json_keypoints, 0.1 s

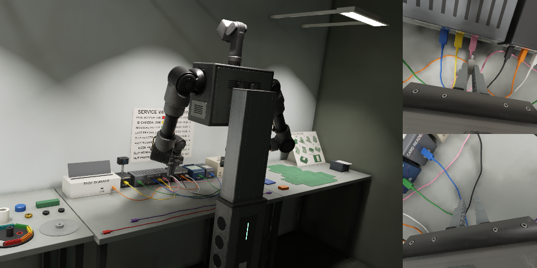R 340 -286 847, 34 -23 -91, -57 -82 0, 19. L 463 49 843, 24 1 -97, 7 -100 1, 11. Base. Camera -1192 1019 1436, 81 -57 -17, -56 -82 10
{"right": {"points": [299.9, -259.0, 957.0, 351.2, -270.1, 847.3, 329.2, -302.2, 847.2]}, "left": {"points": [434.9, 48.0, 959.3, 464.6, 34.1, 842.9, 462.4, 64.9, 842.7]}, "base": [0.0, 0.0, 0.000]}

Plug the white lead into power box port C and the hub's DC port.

{"right": {"points": [267.0, -291.5, 954.4, 315.9, -312.4, 845.2, 288.7, -340.2, 845.2]}, "left": {"points": [439.2, 40.4, 958.3, 465.9, 32.0, 841.2, 464.5, 51.9, 841.2]}, "base": [-0.1, 0.0, 0.000]}
